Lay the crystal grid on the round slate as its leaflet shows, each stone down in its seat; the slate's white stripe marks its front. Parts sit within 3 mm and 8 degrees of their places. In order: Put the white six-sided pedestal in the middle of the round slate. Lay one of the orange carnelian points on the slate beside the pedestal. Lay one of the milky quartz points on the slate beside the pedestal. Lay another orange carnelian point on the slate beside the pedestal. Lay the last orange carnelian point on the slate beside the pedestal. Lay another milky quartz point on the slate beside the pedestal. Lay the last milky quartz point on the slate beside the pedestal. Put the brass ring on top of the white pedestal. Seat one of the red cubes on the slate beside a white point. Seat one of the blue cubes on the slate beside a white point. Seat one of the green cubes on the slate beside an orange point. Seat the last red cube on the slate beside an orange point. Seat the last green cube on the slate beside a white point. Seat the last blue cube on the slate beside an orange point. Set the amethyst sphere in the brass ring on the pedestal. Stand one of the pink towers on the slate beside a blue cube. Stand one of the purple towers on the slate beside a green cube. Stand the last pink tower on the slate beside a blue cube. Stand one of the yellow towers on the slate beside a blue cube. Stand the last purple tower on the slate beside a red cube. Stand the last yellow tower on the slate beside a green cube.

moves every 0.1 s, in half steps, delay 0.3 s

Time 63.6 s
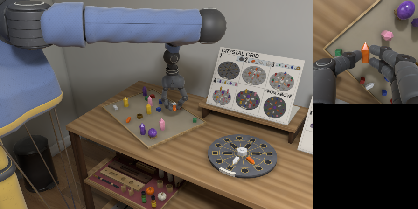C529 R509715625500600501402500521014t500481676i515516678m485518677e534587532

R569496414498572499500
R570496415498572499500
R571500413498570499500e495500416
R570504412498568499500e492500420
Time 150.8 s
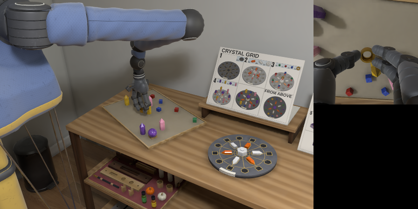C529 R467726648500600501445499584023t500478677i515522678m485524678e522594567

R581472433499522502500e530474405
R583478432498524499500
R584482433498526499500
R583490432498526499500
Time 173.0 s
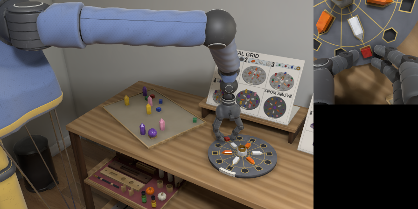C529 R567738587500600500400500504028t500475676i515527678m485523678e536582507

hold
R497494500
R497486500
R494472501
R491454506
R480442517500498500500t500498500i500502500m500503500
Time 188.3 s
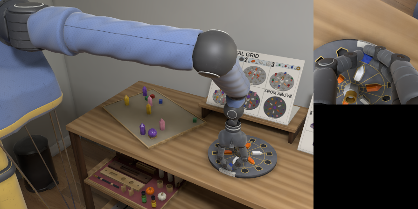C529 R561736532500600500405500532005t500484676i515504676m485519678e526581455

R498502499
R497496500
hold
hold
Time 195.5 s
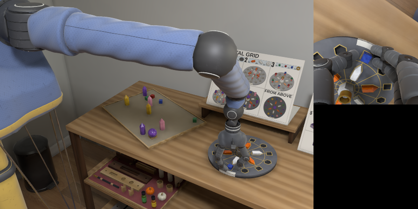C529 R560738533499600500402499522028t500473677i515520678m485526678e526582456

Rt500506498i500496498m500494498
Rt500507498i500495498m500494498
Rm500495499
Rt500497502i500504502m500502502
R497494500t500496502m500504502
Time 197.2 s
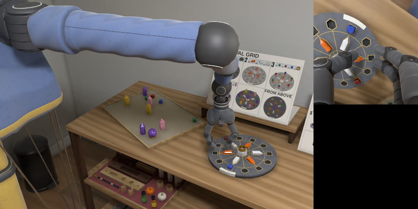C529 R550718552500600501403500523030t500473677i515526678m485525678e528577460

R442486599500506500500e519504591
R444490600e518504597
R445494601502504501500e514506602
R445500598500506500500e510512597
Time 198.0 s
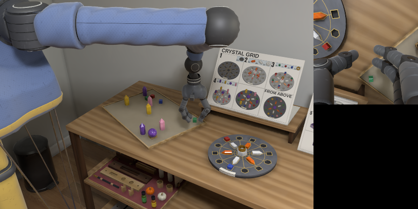C529 R528711594501600500405501530030t500473677i515526678m485525678e536577498

R444494600501506498500e490512597
R444492600e485514601
R444492600502504501500e481510603
R444494600502504501500
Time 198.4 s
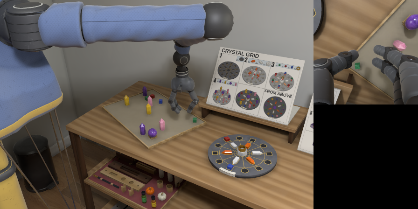C529 R516712615501600500406501533030t500473677i515526678m485525678e536579520

R442494599501504498500
R442494599501504498500
R442498599501504498500e465514598
R442500599500504500500e460512598
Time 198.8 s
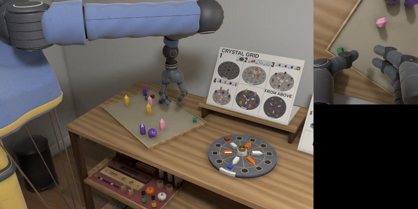C529 R505711637500600500407500537030t500473677i515526678m485525678e532581542

R442504599500504500500e455516598
R442508599501504498500e450518598
R442516596e446522594
R443522594501502498500e441528590
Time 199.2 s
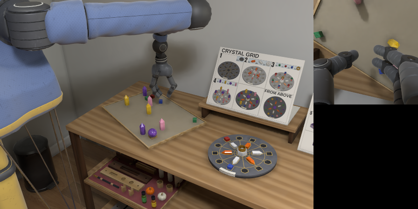C529 R493711658500600500408500540030t500473677i515526678m485525678e525584564

R443528594503504500500e436532590
R443536590
R448542584
R454548573
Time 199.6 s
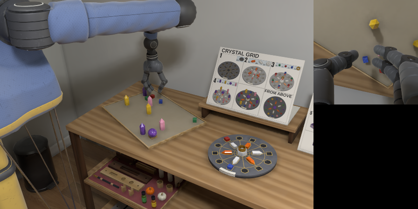C529 R481715679500600499409501542030t500473677i515526678m485525678e513588585

R465548554
R475544537
R487534518
R494522505
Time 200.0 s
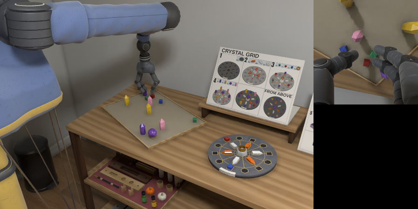C529 R471724697500600499410500543030t500473677i515526678m485525678e499595601

R497510500
hold
hold
hold
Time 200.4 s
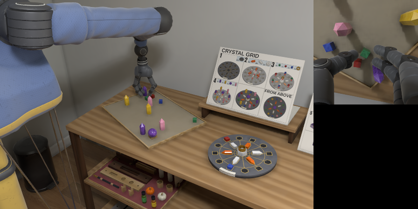C529 R468732702500600500410500543030t500473677i515526678m485525678e493601606

R498504499498502499500
R498510499
R498516499500502500500
R500518500
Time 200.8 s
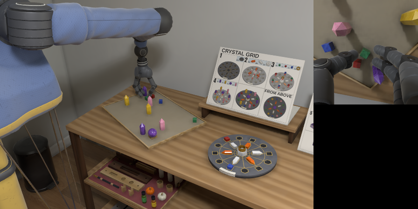C529 R468733702500600500410500543030t500473677i515526678m485525678e493601606

R500518500
R497514500
hold
hold
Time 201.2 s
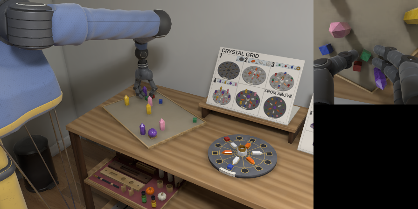C529 R468737702500600500410500544030t500473677i515526678m485525678e492604607

R498498499t500504500i500495500m500495500
Rt500505500i500494500m500494500
Rt500505500
Rt500505500i500494500m500494500
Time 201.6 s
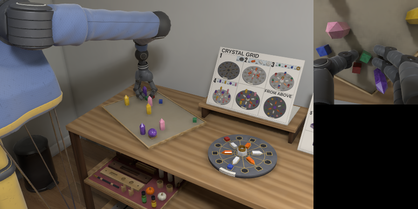C529 R468738702500600500410500544030t500473677i515526678m485525678e491605607

Rt500505500i500494500m500494500
Rt500505500i500494500m500494500
Rt500499500i500494500m500499500
Rt500499500i500494500
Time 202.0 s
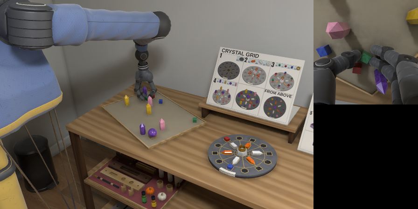C529 R468738702500600500410500544018t500479677i515520678m485519678e491605607

Ri500494500
Rt500501500i500497500m500497499
Rt500504498i500498498m500495498
Rt500507498i500497498m500493498
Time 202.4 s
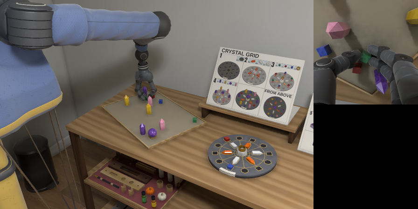C529 R468738702500600500410500544013t500479677i515512679m485517679e491605607

Rt500509496i500496497m500492497
Rt500508497
Ri500498499m500491497
Rt500506498
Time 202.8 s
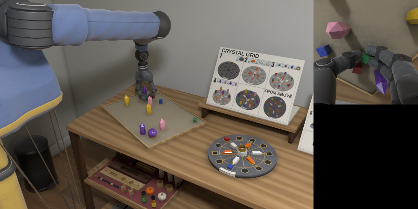C529 R468738702500600500410500544009t500481676i515508677m485517679e491605607

hold
R497496500
R497488500e495494506
R498478499e498486509
R502460494
R507444483
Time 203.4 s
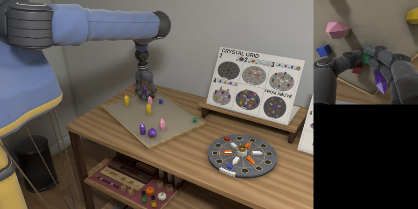C529 R468738702500600500410500544006t500482676i515505676m485517679e491605607

R523430465500502500500
R534430448499504502500
R545436432499508502500
R549448420497512500500e561470431
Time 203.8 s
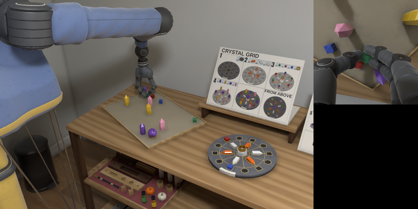C529 R469733701501600500410500544006t500482676i515505676m485517679e495600605

R554458413497514500500e560472425
R555468412499514502500e559482417
R556478407499516502500e557492410
R556486404497518500500e550494412
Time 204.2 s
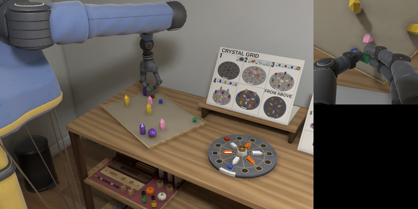C529 R478718687501600500413500549006t500482676i515505676m485517679e508592591

R552492402497520500500e545496412
R551496404499520502500e543500405
R550500402500520500500e538504404
R550502402500520500500e534504403
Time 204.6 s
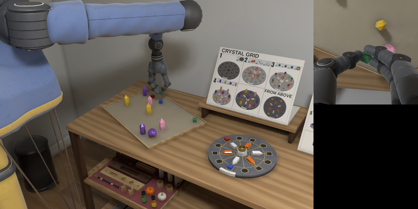C529 R491713668500600500419500559006t500482676i515505676m485517679e521588572

R548500401499520502500e531500401
R550498402497520500500
R548496401498520499500
R548494401500520500500
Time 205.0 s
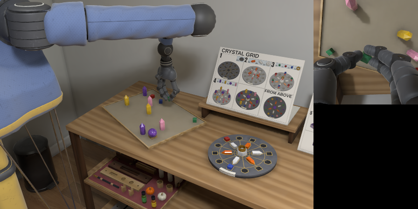C529 R502713647500600501429500570006t500482676i515505676m485517679e529587550

R549492400500520500500e516492395
R548492401499518502500
R547494403499518502500
R550498402498516499500m500490496
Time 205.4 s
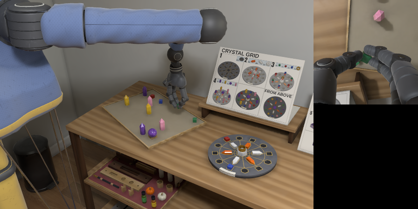C529 R513713626500600500440500580006t500482676i515505676m485517679e535587528

R550502402498516499500e498494404
R547508403500516500500e495494409
R546516404500514500500
R546524404498512499500
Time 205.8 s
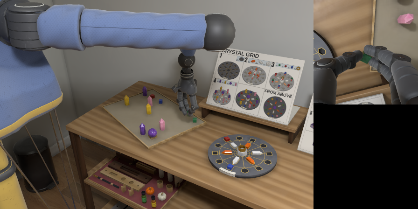C529 R524712605500600500451500587006t500482676i515505676m485517679e536585506

R546532407498512499500
R545538412500512500500
R541544418500508500500e485512439
R534550431e489508457
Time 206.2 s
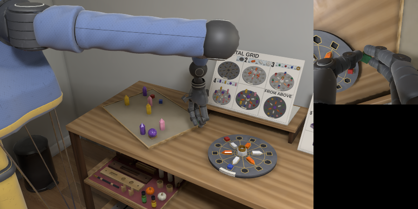C529 R535716584500600500461500592006t500482676i515505676m485517679e534585486

R525548449
R515544463
R507532480
R500520493
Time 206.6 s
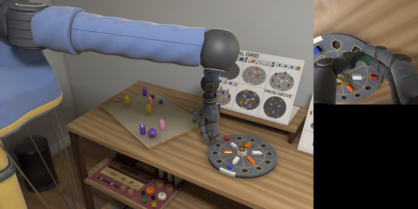C529 R544726567500600500466500594006t500482676i515505676m485517679e531587474

hold
R496500499t500505499m500490496
hold
hold
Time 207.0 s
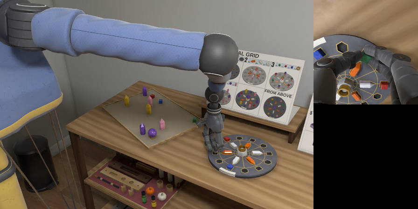C529 R547734562500600500466500594006t500482676i515505676m485517679e531589472

hold
R499500502
R500502503
R500504503
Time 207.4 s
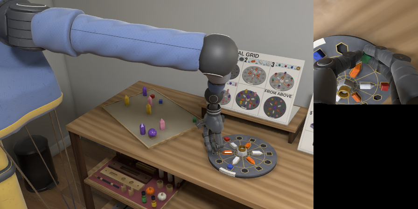C529 R546735562500600500466500594007t500481677i515505676m485516678e531590472

R500506500
R498506499
R497504500503500500500
R497502500
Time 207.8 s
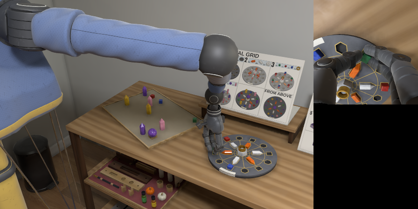C529 R547736562500600500466500594007t500481677i515505676m485516678e531590473

R496500499500500500500
R496500499
R497500500
hold
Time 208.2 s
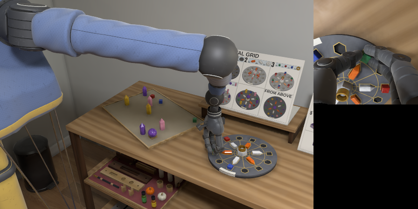C529 R547737562500600501466499594007t500481677i515505676m485516678e531591472

hold
R497496500
hold
hold
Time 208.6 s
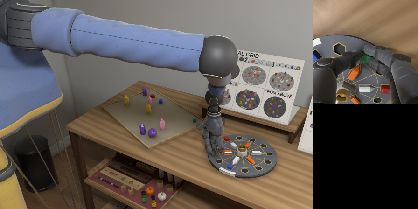C529 R547738562500600500466500594007t500481677i515505676m485516678e531591473

hold
Rt500504498m500494498
Rt500501500m500499500
Rt500499500i500501500m500501500
Rt500497500i500503500m500503500
Rt500496500i500505500m500504500
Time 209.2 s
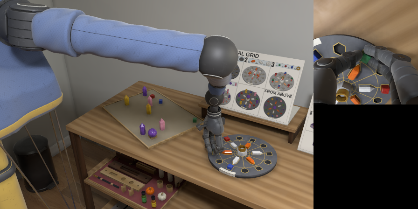C529 R547738562500600500466500594007t500481677i515505676m485516678e531591473

R498498499t500494500i500510501m500506500
Ri500514502m500506500
Rt500497500i500512502m500505500
Ri500508502m500504500
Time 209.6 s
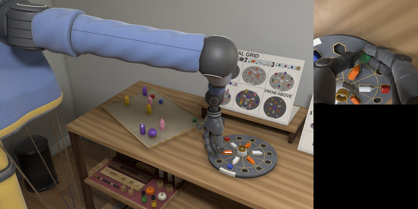C529 R547737562500600500466500594012t500478677i515507675m485519678e531591473

Ri500504501
Rm500502500
hold
R497496500i500501500
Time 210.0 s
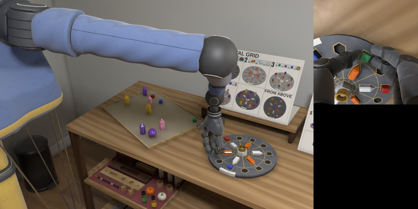C529 R547738562500600500466500594026t500474677i515521678m485524678e531591473

hold
Rt500501500m500499500
Rm500498500
hold
R496492499
R496484499
R496472502
R494456511
R487442528500498500500t500498500i500502500m500502500
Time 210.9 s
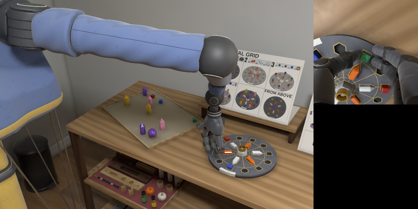C529 R547737562500600500466500594026t500475677i515523678m485524678e531591473

R476436549500492500500
R465438571500482500500i500502500e515480551
R459444586498468499500e518482570
R457454592497458500500e516492579
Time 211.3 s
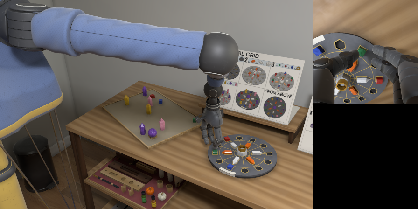C529 R545728566500600501465499594027t500474677i515524678m485524678e531588472

R454462596499452502500e514496585
R453470597500446500500e513492594
R450478598500442500500e510492597
R449484599500438500500
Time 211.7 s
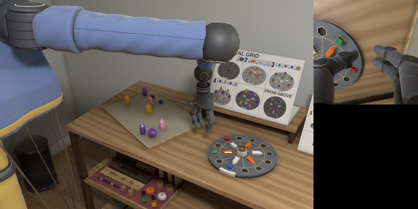C529 R537717584500600500443500582030t500473677i515525678m485526678e534585484

R449490599500434500500
R449494599500432500500
R449498599500430500500e494496610
R449498599500430500500e489494609
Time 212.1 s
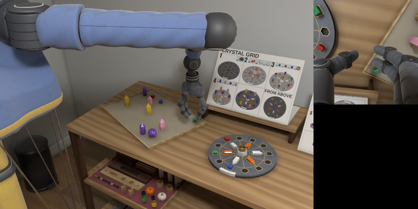C529 R527713605500600500413500549030t500473677i515525678m485526678e536583504

R450498602500432500500e484498610
R449496599500434500500e480496605
R449494599502436501500e477490602
R452494599503440500500
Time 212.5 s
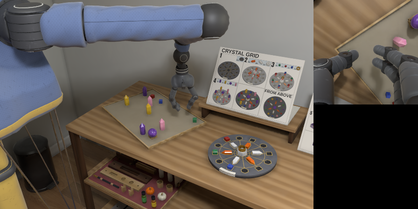C529 R517714626500600500400500500030t500473677i515525678m485526678e535582528

R451492600501440498500
R451490600500442500500
R450492602500444500500
R451496600500446500500e451494603
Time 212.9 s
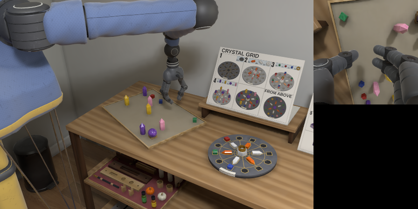C529 R507713648500600500411500455030t500473677i515525678m485526678e530580550

R452500599501446498500e446490604
R451504600503448500500
R452510599503450500500
R453522597501452498500
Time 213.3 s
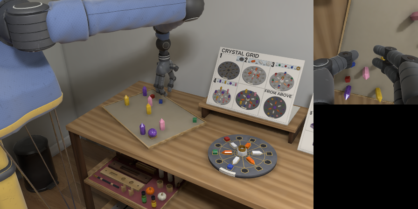C529 R497713670499600499437499423030t500473677i515525678m485526678e521578573

R454528596501454498500
R455538591501460498500
R461546580503472500500
R466548567503484500500
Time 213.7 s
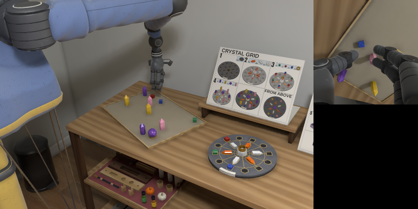C529 R487716691500600499469499405030t500473677i515525678m485526678e508578594

R477546545
R483542527501498498500
R492530514
R495518504
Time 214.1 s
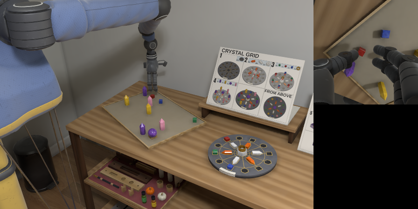C529 R479727707499600499487499401030t500473677i515525678m485526678e492586611

hold
R498500499
hold
hold
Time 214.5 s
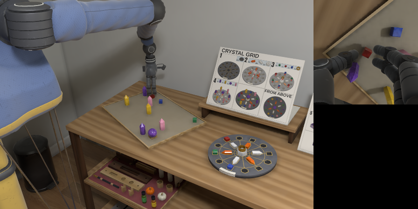C529 R478733710499600500488499401030t500473677i515525678m485526678e486591615

R497504498
R498510496501502498500
R498516496
R498518496
R497518498
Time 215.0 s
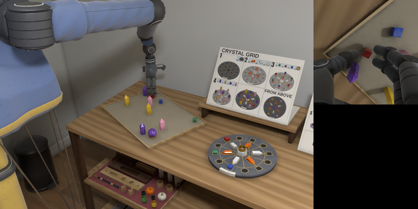C529 R478733710500600500488500401030t500473677i515525678m485526678e486592615

R497514500
hold
hold
Rt500505500i500496500m500496500
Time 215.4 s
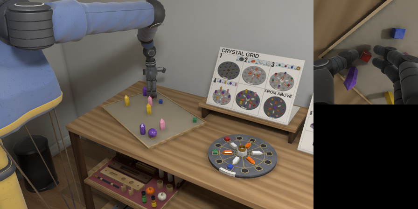C529 R479737709500600500487500401030t500473677i515525678m485526678e485595615

Ri500495500m500495500
Rt500505500i500495500m500495500
Rt500505500i500495500m500495500
Rt500505500i500495500m500495500
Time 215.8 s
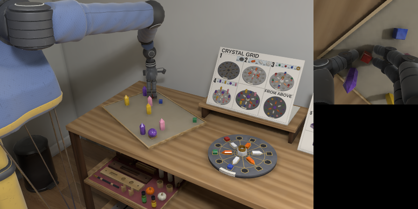C529 R479738709500600500487500401029t500474677i515525678m485525678e485596615

Rt500505500i500495500m500495500
Rt500502500i500495500m500498500
Rt500500499i500495500m500500499
Ri500495500
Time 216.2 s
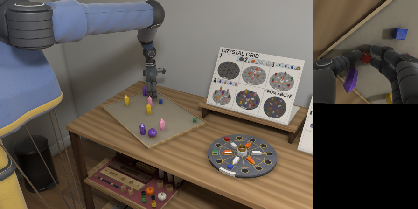C529 R479738709500600500487500401016t500481677i515519678m485519678e485596615

Ri500495500
Ri500494500
Rt500501500i500499499
Rt500504499i500498498m500497499
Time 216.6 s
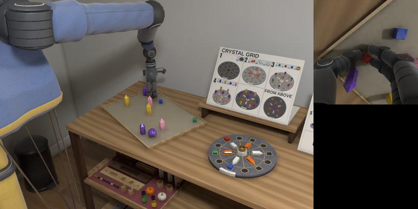C529 R479738709500600500487500401012t500481676i515513678m485519678e485596615

Rt500507498i500497498m500495499
Rm500494498
Rt500506498i500497499m500493498
Rm500492498
